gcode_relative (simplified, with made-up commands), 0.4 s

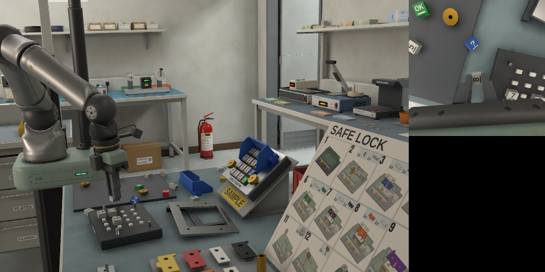R 548 193 52, -3 7 -100, 92 40 0, 17. Base. Camera 1634 120 428, -94 28 -21, 29 96 -3

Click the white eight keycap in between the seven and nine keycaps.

G91 G1 X41.0 Y-3.2 Z13.4 A-1.4 B-0.8 C-40.6 S8.0
